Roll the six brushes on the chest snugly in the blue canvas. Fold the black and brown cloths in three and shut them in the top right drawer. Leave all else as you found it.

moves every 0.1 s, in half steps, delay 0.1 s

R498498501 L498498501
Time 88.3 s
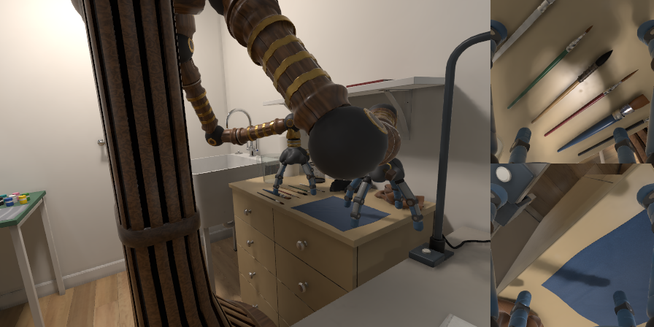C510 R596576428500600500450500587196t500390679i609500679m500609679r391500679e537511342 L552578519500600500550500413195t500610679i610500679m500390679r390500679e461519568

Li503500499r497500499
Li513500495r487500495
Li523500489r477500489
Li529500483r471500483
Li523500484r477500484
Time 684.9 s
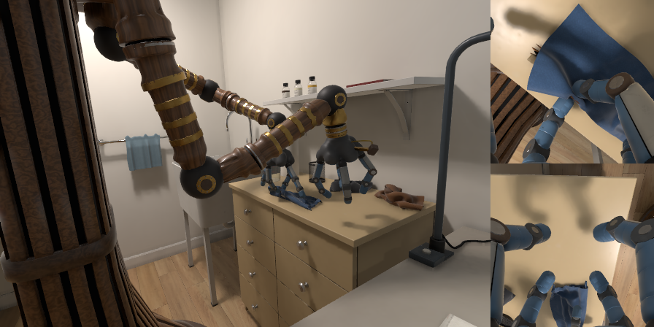C510 R574560436518598510405514526080t500450679i549500679m500549678r451500678e470534401 L533576505500600500584500554005t500514676i620500675m500489674r369500669e457463564

L498482499i496500502r506500504e508484500
L498482499r504500502e508484500
L499484498e502494501
L499488498r501500500
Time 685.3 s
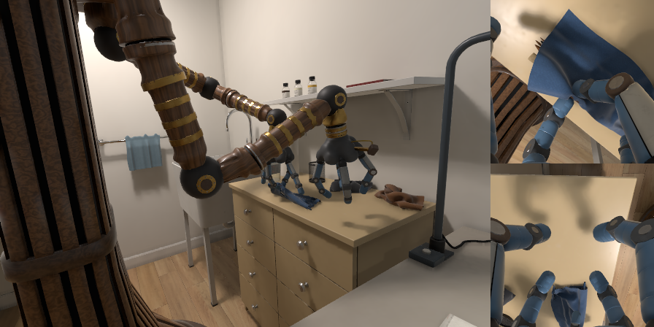C510 R575560436518598510405514526080t500450679i549500679m500549678r451500678e470534401 L533572505500600500584500554005t500514676i616500677m500489674r375500673e458460564

L498490499r504500502
Lr505500503
Lr505500502
hold
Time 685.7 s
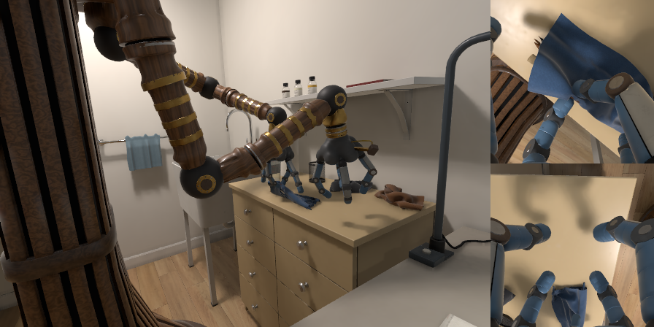C510 R574560436518598510405514526080t500450679i549500679m500549678r451500678e470534401 L533571505500600500584500554005t500514676i616500677m500489674r379500675e458459565

Lr502500501
Lr504500501
hold
hold
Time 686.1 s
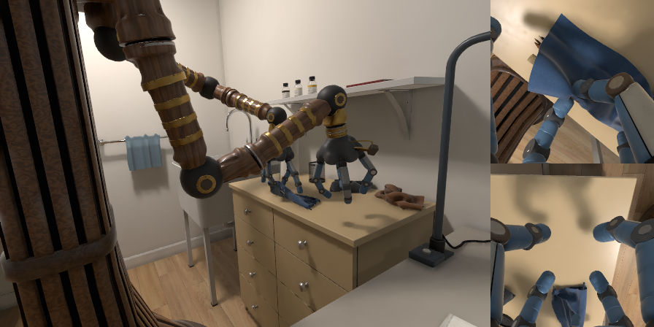C510 R574560436518598510405514526080t500450679i549500679m500549678r451500678e470534401 L533571505500600500584500554005t500514676i616500677m500489674r385500677e458459565

hold
L500500500
L502502501
L502504501
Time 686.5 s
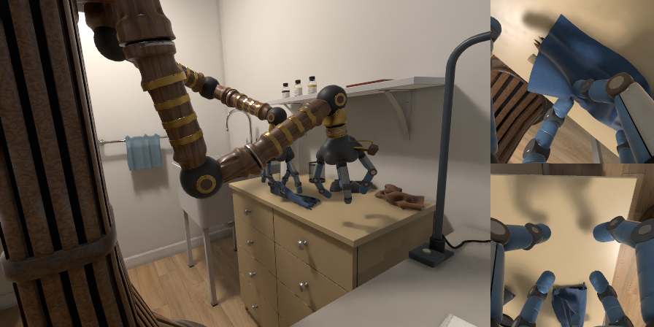C510 R574560436518598510405514526080t500450679i549500679m500549678r451500678e470534401 L533572505500600500584500554005t500514676i616500677m500489674r385500677e458460564

L502504501
L504506501
L504508501t500497499
L500508500
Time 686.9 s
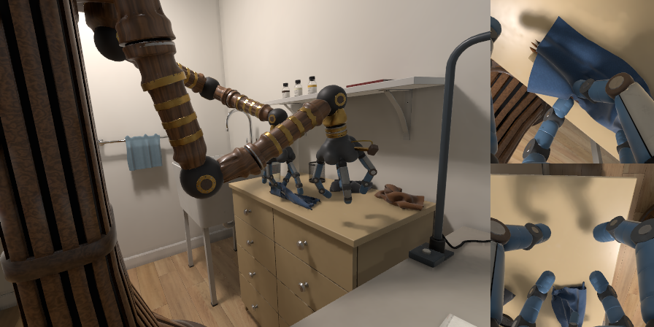C510 R574560436518598510405514526080t500450679i549500679m500549678r451500678e470534401 L534573506500600500584500554005t500514676i616500677m500489674r385500677e458461564

L498508499
L500508500m500504498
L500508500
L498508499
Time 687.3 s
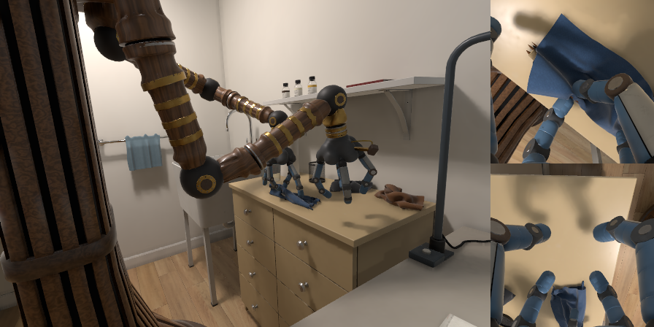C510 R574560436518598510405514526080t500450679i549500679m500549678r451500678e470534401 L534575506500600500584500554005t500514676i616500677m500489674r385500677e458462563

L498508499
L498506499
L498504499
hold
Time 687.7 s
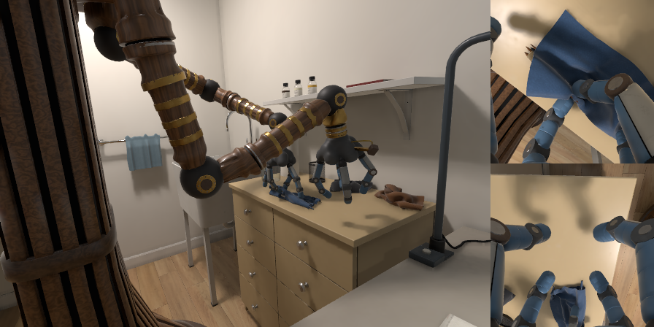C510 R574560436518598510405514526080t500450679i549500679m500549678r451500678e470534401 L534577506500600500584500554005t500514676i616500677m500489674r385500677e458463563

hold
hold
Lr499500500
Lt500501500i509500496m500499501r491500496
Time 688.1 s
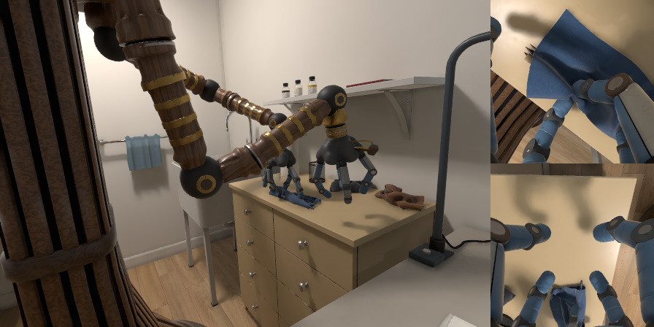C510 R574560436518598510405514526080t500450679i549500679m500549678r451500678e470534401 L534577506500600500584500554005t500514676i616500677m500489674r385500677e458463563

Lt500506501i517500491m500492503r477500488
Lt500510502i521500487m500488504r478500487
Li516500489m500489503r484500489
Li515500489m500493502r494500495
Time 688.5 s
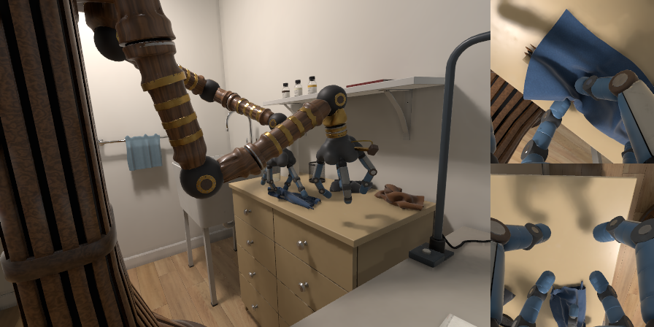C510 R574560436518598510405514526080t500450679i549500679m500549678r451500678e470534401 L534577506500600500584500554023t500522678i636500666m500479678r364500666e458463563

Li510500492r494500495
hold
Lr495500496
Lr495500496
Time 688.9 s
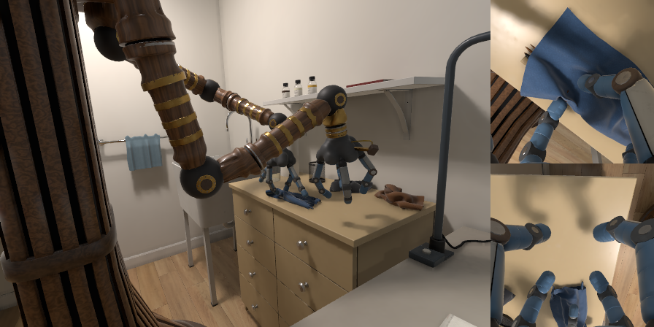C510 R574560436518598510405514526080t500450679i549500679m500549678r451500678e470534401 L534577506500600500584500554027t500524678i646500658m500477679r361500664e458463563

Lr495500496
Lr495500495
hold
L498496499t500504500m500496500r496500496
L498482499t500510500m500490500
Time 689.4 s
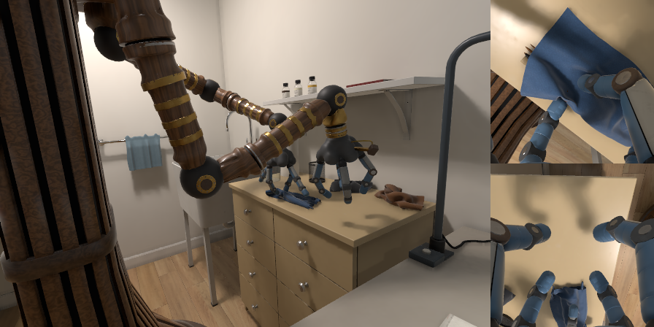C510 R574560436518598510405514526080t500450679i549500679m500549678r451500678e470534401 L534577506500600500584500554028t500524678i646500658m500476679r358500661e458463563

L499470502500498500500t500514500m500485500
L499462504500496500500t500512500m500487500
L498462506500492500500r495500496e502476509
L497466510500482500500e497482510
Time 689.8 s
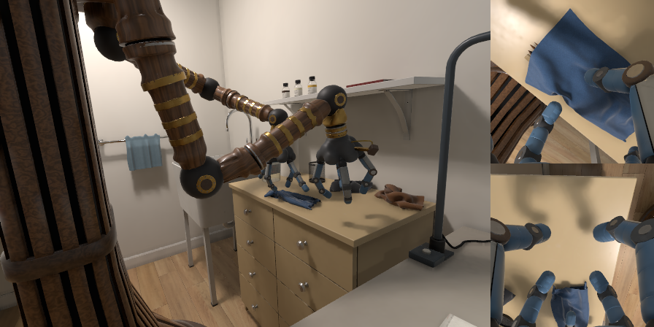C510 R574560436518598510405514526080t500450679i549500679m500549678r451500678e470534401 L534570507500600500582500557058t500539678i646500658m500461678r356500660e458459565

L497472516500474500500r497500497
L496478522500470500500
L495482526500470500500
L493488525499470502500
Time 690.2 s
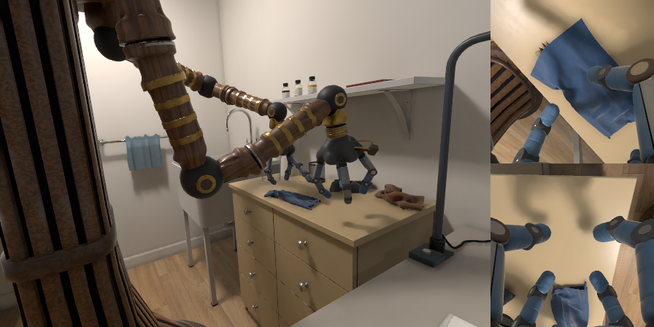C510 R574560436518598510405514526080t500450679i549500679m500549678r451500678e470534401 L534565510500600500570500571060t500540678i646500658m500460679r354500657e454458568

L491490522499470502500
L492492521500470500500
L492492521502472501500e490500507
L492494519502472501500e490498507
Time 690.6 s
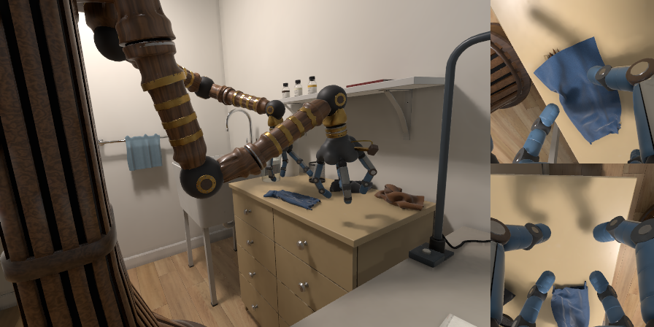C510 R574560436518598510405514526080t500450679i549500679m500549678r451500678e470534401 L532563516500600500552500586060t500540678i646500658m500460679r354500657e450458571

L492494519500472500500e488504507
L491496516500474500500e488506507
L492498514500478500500
L493498510500482500500
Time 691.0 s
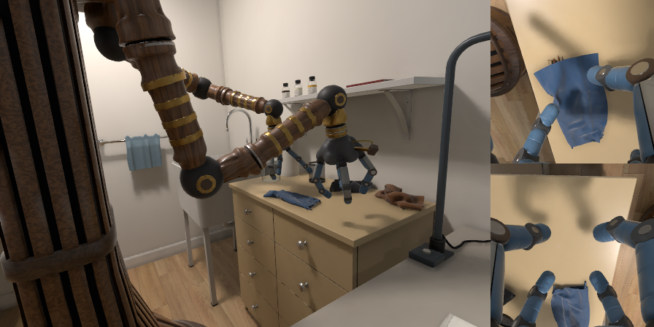C510 R574560436518598510405515526080t500450679i549500679m500549678r451500678e470534401 L531563520500600500532500595060t500540678i646500658m500460679r354500657e447459573

L496498507500488500500
hold
hold
L499498498
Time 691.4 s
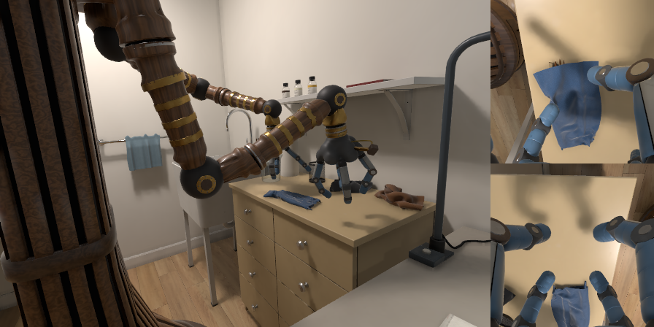C510 R574560436518598510405515526080t500450679i549500679m500549678r451500678e470534402 L530563521500600500526500596060t500540678i646500658m500460679r354500657e446459573

Lt500505502i498500502m500495502r503500502
Lt500523506i489500508m500477505r512500509
Lt500542506i476500516m500453505r524500516
Lt500558500i469500518m500443500r530500518
Lt500546495i475500513m500452495r525500514
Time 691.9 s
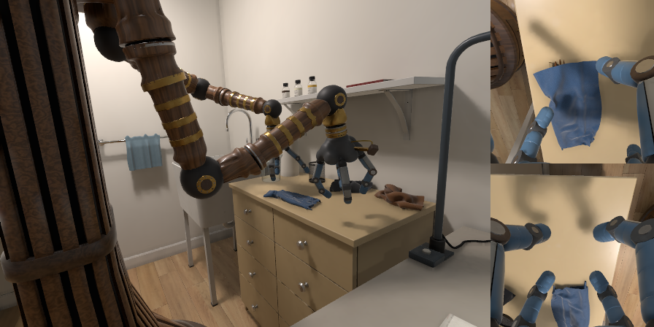C510 R574560436518598510405515526080t500450679i549500679m500549678r451500678e471534401 L530562521500600500527500596145t500583685i625500672m500418685r375500672e446459573

Lt500527494r515500507
Lt500510496
hold
hold
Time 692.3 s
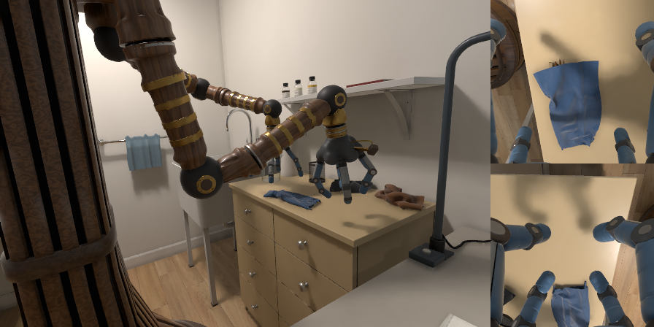C510 R574560436518598510405515526080t500450679i549500679m500549678r451500678e470534401 L530562521500600500527500596195t500609679i611500679m500391679r390500679e446459573

R498498501t500503500i497500500m500498500r502500500 Lt500492500i496500500m500503500r503500500
R499498504t500509500i491500500m500492500r508500500 Lt500485500i490500500m500508500r509500500
R498500506t500512500i488500500m500489500r511500500 L500500500i488500500m500511500r512500500
R496500507t500512500i488500500m500489500r511500500 L502500501t500492500i489500500m500510500r511500500
